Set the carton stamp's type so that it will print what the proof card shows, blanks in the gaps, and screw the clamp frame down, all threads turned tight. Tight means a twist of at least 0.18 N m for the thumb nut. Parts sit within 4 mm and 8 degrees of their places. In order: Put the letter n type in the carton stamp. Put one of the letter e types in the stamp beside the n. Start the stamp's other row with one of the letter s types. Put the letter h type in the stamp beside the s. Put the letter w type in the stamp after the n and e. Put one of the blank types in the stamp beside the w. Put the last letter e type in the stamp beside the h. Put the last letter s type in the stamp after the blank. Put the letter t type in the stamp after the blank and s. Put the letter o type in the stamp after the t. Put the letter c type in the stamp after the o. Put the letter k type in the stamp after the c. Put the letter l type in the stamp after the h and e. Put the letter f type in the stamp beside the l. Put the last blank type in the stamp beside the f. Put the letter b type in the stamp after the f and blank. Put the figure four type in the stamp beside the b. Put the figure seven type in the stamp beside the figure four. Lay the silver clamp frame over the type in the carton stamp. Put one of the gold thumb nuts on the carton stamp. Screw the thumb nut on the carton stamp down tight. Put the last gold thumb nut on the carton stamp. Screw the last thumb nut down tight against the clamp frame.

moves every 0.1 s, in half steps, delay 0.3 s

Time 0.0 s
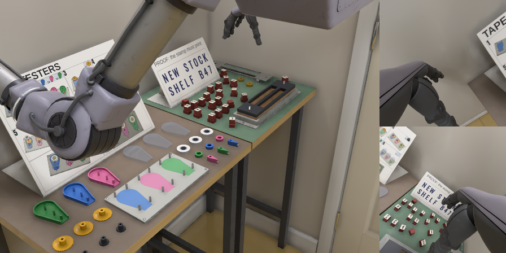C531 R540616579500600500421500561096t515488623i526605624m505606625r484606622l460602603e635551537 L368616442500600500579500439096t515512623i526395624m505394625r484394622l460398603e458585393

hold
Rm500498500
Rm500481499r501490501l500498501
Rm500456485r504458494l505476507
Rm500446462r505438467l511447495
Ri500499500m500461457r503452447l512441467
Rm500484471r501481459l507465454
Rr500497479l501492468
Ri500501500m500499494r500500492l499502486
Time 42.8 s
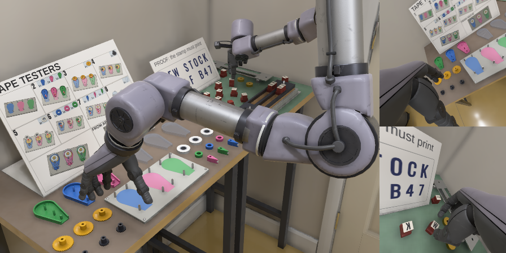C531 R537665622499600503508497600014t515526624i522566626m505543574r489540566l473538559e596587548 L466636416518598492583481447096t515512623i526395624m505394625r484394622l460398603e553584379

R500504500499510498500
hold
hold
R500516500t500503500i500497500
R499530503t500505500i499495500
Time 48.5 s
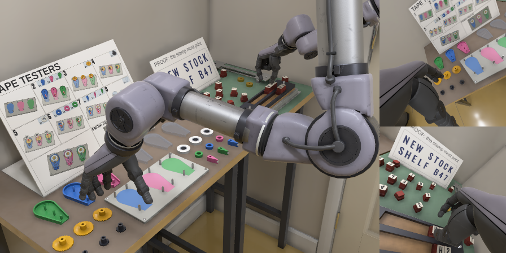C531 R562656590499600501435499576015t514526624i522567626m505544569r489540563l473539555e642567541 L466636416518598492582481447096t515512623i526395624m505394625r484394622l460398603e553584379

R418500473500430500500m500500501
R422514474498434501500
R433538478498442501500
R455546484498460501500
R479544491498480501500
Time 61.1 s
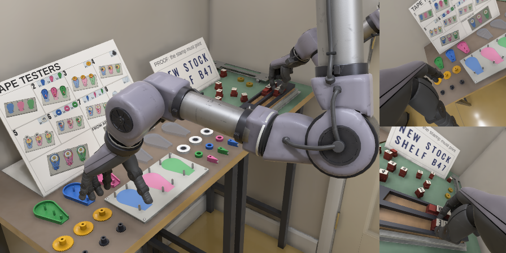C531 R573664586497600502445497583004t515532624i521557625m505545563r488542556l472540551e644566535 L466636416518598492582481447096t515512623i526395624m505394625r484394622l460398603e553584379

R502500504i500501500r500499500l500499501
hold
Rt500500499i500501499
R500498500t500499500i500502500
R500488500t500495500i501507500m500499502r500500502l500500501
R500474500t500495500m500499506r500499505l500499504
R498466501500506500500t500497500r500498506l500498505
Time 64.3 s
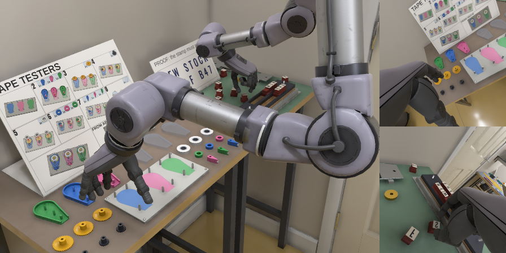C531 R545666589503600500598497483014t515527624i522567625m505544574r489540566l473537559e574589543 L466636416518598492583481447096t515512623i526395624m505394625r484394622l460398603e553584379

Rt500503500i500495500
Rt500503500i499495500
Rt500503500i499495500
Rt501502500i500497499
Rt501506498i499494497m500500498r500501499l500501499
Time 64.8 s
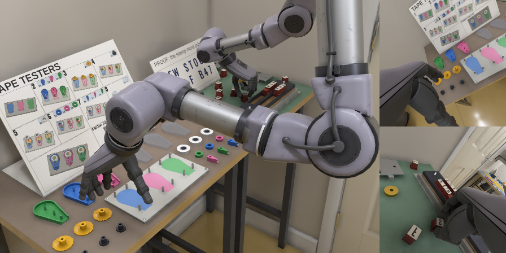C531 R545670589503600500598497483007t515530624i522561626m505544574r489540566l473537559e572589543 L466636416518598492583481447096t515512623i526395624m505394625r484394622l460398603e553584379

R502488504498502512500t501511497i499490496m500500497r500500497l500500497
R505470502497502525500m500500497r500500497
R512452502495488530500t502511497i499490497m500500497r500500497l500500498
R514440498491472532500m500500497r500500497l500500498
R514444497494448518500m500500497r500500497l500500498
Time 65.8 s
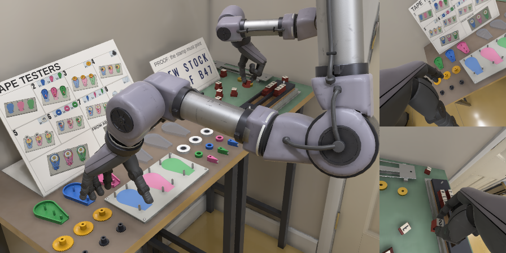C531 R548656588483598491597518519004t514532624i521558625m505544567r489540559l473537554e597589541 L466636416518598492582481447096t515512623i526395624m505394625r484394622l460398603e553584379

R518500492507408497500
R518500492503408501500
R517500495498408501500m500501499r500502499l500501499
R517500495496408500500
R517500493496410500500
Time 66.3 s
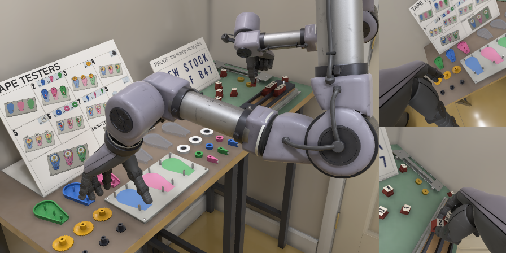C531 R553654586500600494549506587004t514532624i521558625m505544563r488541556l473539552e611588526 L466636416518598492582481447096t515512623i526395624m505394625r484394622l460398603e553584379

R515502494496414500500
R510510494496430500500
R509516496497448499500
R506522498498468501500
R502528499
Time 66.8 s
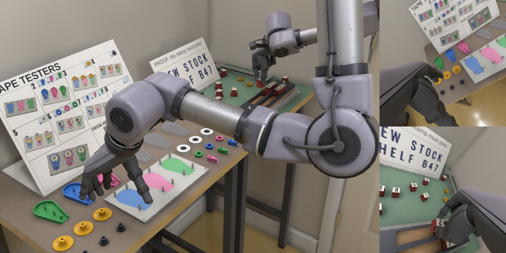C531 R558654584507599493467509594004t514532624i521558625m505545562r488543555l472540551e633577530 L466636416518598492582481447096t515512623i526395624m505394625r484394622l460398603e553584379

R499522498
R499510498
hold
hold
hold
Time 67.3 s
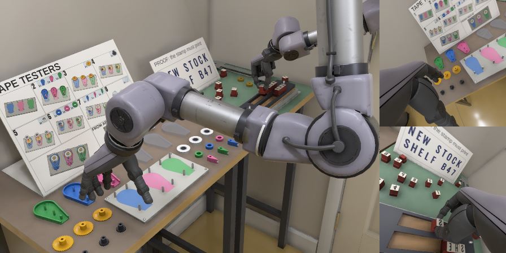C531 R559660583509599493444511582004t514532624i521558625m505545562r488543555l472540551e635575533 L466636416518598492583481447096t515512623i526395624m505394625r484394622l460398603e553584379

R503500503501502502500
R505502507504504505500
R506504508504502505500
R502506504
R499506503502500504500
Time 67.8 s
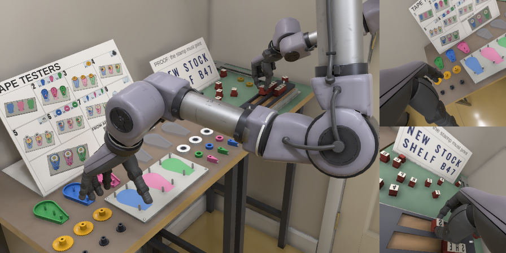C531 R559660584507600494445509583004t514532624i521558625m505545562r488543555l472540551e635575533 L466636416518598492583481447096t515512623i526395624m505394625r484394622l460398603e553584379

R502508499506500510500
R507508497511502515500
R508510499512502514500
R506510498508500510500
R504510498504498505500
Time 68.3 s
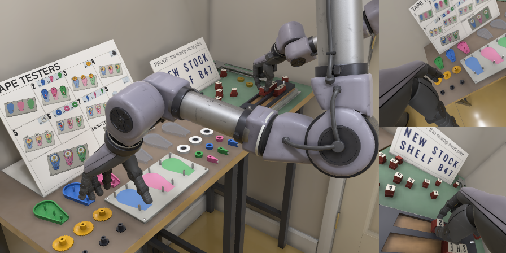C531 R560662585501600498446502584004t514532624i521557625m505545562r488543555l472540551e636574532 L466636416518598492582481447096t515512623i526395624m505394625r484394622l460398603e553584379

R502508499
R502504499501500502500
hold
hold
R501500502t502510498i499492497l500501500
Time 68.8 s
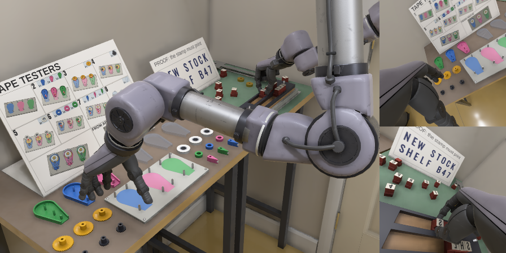C531 R561664584495600504446494584004t514532624i521557625m505545562r488543555l472540551e637574530 L466636416518598492583481447096t515512623i526395624m505394625r484394622l460398603e553584379

R502498504t501504499i500497499
Rt500499500i500501500l500499500
Rl500499500
hold
R501496502t500499500i500501500
R500484500t500498500i500502500
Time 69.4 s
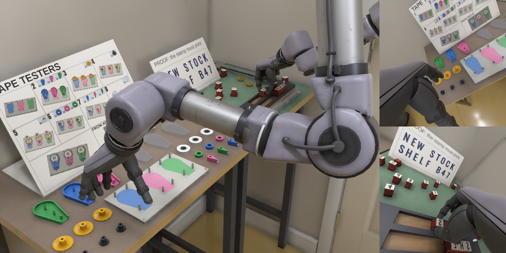C531 R561664584494600504446494584006t514531624i521559626m505545562r488543555l472540551e637574530 L466636416518598492583481447096t515512623i526395624m505394625r484394622l460398603e553584379

R501470502t500495500i501507500m500499502r500499502l500500502
R506464508501502497500m500499506r500499505l500499504
R515466520506506493500t500498500r500499505l500499505
R531478548515514485500t501501500m500500506r500499505l500499505
R548492573521522476500m500500506r500499505l500499504
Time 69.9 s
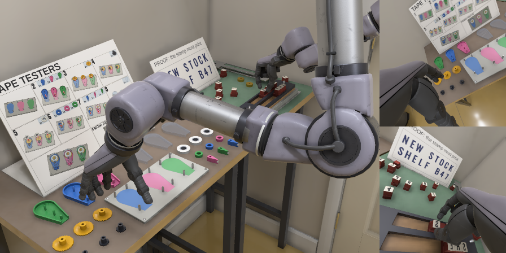C531 R561660585494600504446494584011t514528624i522562626m505545563r488543556l472539551e639572531 L466636416518598492582481447096t515512623i526395624m505394625r484394622l460398603e553584379

R556500587525526472500r500499504l500499503
R560502594526528468500m500500503r500499503
R559502595523528467500l500500501
R557506596522528465500
R545528572516522472500
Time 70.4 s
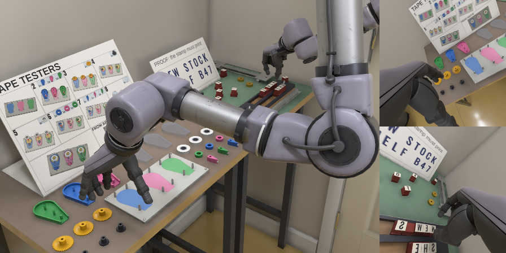C531 R572655600512598518458489590014t515526624i522567626m505544573r489541564l473538558e640569539 L466636416518598492583481447096t515512623i526395624m505394625r484394622l460398603e553584379

R531550550511516480500
R517552525506508489500
R506538508
R500522500502500499500
hold
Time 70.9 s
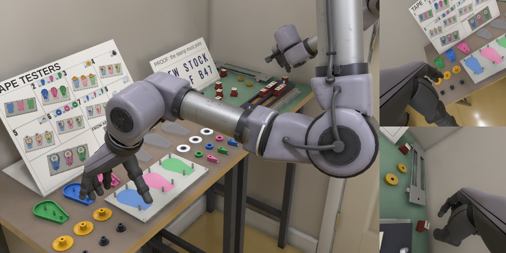C531 R586661622542587527474483595014t515527624i522567626m505544574r489540566l473538559e627576546 L466636416518598492583481447096t515512623i526395624m505394625r484394622l460398603e553584379

hold
hold
R500516500t500502500i500498500
R497530499500498500500t500505500i500495500
R495522498i500495500
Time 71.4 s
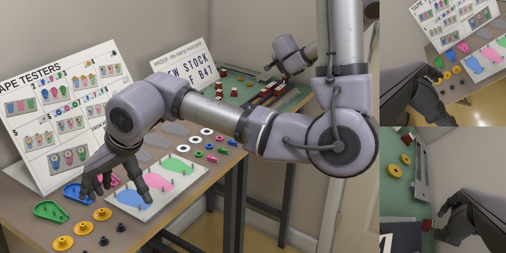C531 R587666623543586528475482595014t515527624i522567626m505544574r489540566l473538559e623579545 L466636416518598492583481447096t515512623i526395624m505394625r484394622l460398603e553584379

Rt500504500i500495500
Rt500504500i500495500
Rt500504500i500494500
Rt500503499i500496499
R501496502t501507498i500493497m500500498r500500498l500500498
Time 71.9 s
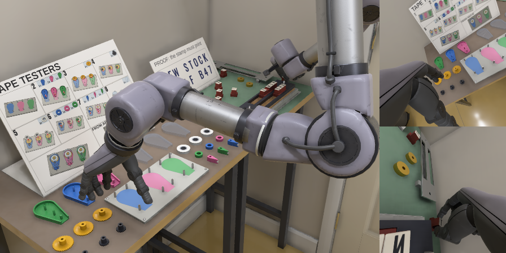C531 R586670623543586528474482595006t515531624i522561626m505544574r489540566l473538559e620581544 L466636416518598492583481447096t515512623i526395624m505394625r484394622l460398603e553584379

R501478502t501512496i499489495m500500497r500500497
R500456500m500500497r500500497l500500497
R494436490499498498500t502512496i499489496m500500497r500500497
R484428476497494499500m500500497r500500497l500500498
R468446455497488497500t503511497m500500497r500500497l500500498
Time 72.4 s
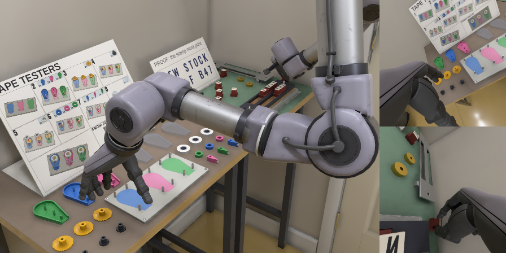C531 R586668623543586528474482595004t514533624i521559625m505544572r489540564l473538558e621580545 L466636416518598492582481447096t515512623i526395624m505394625r484394622l460398603e553584379

R455476432494484496500
R442494412493480494500m500500497r500501497l500501498
R436500407493478494500
R436500407494478496500m500500497r500501498l500501498
R437500411494478496500
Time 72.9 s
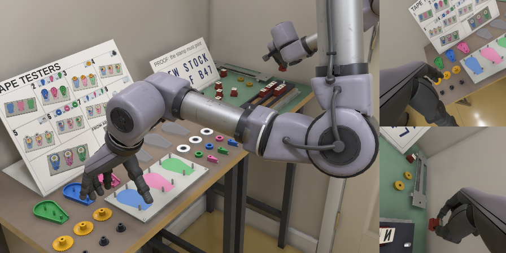C531 R580653614542586529466485593003t514533624i521559625m505544568r489540559l473538554e630576542 L466636416518598492582481447096t515512623i526395624m505394625r484394622l460398603e553584379

R441502414493478494500m500501498r500501499l500501498
R446502421493480494500
R457512438497484497500
R472522459497490499500
R489528483
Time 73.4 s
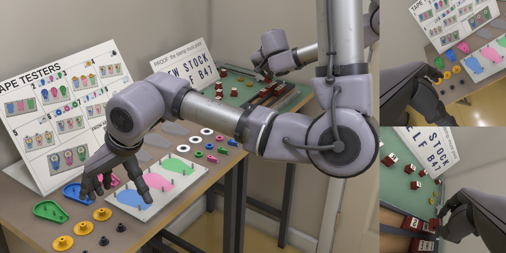C531 R562653589541585533447492584003t514533624i521559625m505544564r488542557l473539552e624583519 L466636416518598492582481447096t515512623i526395624m505394625r484394622l460398603e553584379

R497528497
R500518500
hold
hold
R503500501500498500500
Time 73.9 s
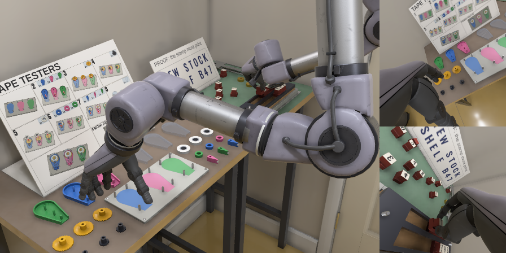C531 R556659579540585535440495580004t514533624i521559625m505545563r488542556l472539551e618585511 L466636416518598492583481447096t515512623i526395624m505394625r484394622l460398603e553584379

R505502502500496500500
R506504504t504512497i499488496m500500499l500501500
R502506506501498502500
R500508504
R502508499505500507500
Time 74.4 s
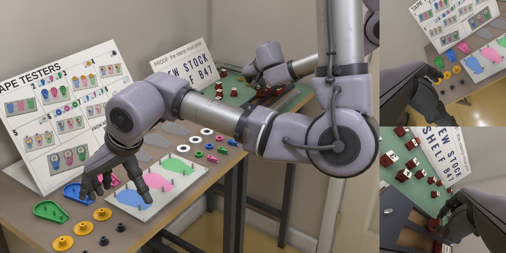C531 R556660579539585535439495579004t514533624i521559625m505545563r488542556l472540551e619585511 L466636416518598492582481447096t515512623i526395624m505394625r484394622l460398603e553584379

R503508497510500513500
R507510497510500513500
R506508500509500511500
R504508498506500508500
R504510498
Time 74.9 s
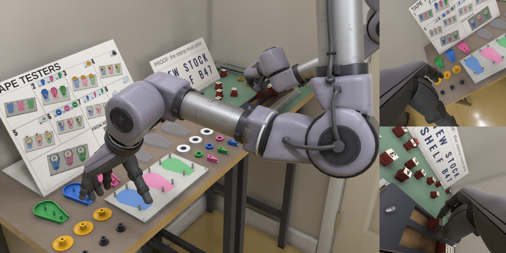C531 R557662580533586540439487578004t515533624i521559626m505545562r488542556l472540551e620584512 L466636416518598492582481447096t515512623i526395624m505394625r484394622l460398603e553584379

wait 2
R501502502500500500500
hold
Rt502509497i499491497
Rt501503499i500497499
R503500503t500499500i500501500
hold
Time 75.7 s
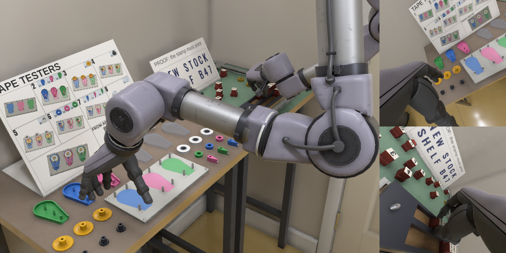C531 R557664580529586543440481577004t515533624i521559626m505545562r488542556l472540551e622584512 L466636416518598492583481447096t515512623i526395624m505394625r484394622l460398603e553584379

Ri500501500
Rt500499500
R501498502t500497500i500503500
R501484502t500493500i501507500m500499503r500499503l500499502
R498470501m500499506r500499505l501498505
R493464503498498501500t500498500i500503500m500500507r500499505l501498506
R484464509493496505500m500500506r500499505l500499505
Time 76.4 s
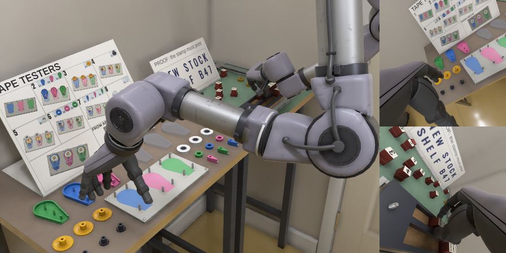C531 R558663580529586543440482577009t515529624i522562626m505545562r488542556l472540551e622584513 L466636416518598492582481447096t515512623i526395624m505394625r484394622l460398603e553584379

R461476525485492511500m500500505r500499505l500499503
R435490542475488517500m500500504l500500502
R417496551468486522500
R412498554463484522500l500500501
R414502553463484520500
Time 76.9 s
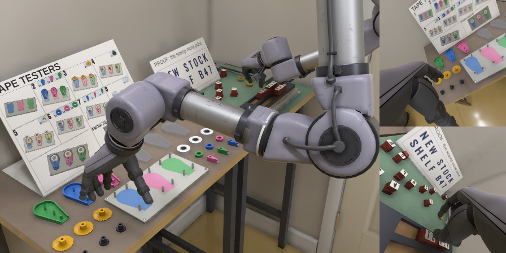C531 R551655584522591536437485576014t515526624i522567626m505544572r489540565l473538558e624583514 L466636415518598492582481447096t515512623i526395624m505394625r484394622l460398603e553584379

R417508551466486518500
R439528536474490515500
R463546522482494509500
R484546509491496504500
R494532502
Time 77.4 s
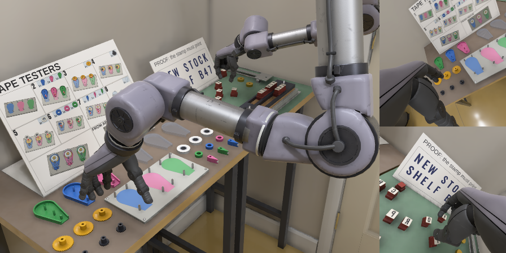C531 R527657597501600507428495570014t515526624i522567626m505544574r489540566l473538559e613586536 L466636416518598492583481447096t515512623i526395624m505394625r484394622l460398603e553584379

R499518498
R501506497
hold
hold
R500516500t500502500i500497500
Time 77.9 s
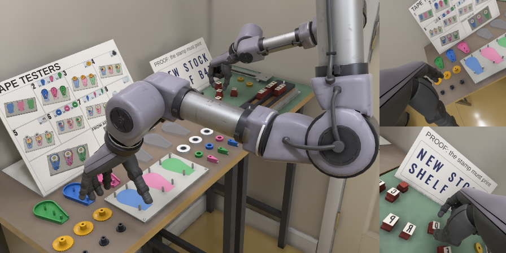C531 R524666598498600501427498568014t515526624i522567626m505544574r489540566l473538559e605588540 L466636416518598492583481447096t515512623i526395624m505394625r484394622l460398603e553584379

R500528500t500505500i499494500
R500520500t500505500i499494500
Rt500505500i499494500
Rt500504500i499494500
Rt500501500i500497499
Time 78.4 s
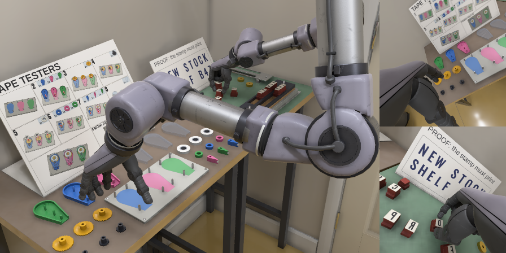C531 R524670598498600501427498568009t515529624i522563626m505544574r489540566l473538559e604588539 L466636416518598492583481447096t515512623i526395624m505394625r484394622l460398603e553584379

Rt501505498i500494497m500500499r500500499l500500499
R502498499t501510497i499490496m500500497r500500497l500500497
R500474500t501512496i499489496
R502448499500502500500m500500497r500500497l500500498
R516430491499504498500m500500497r500500497l500500498
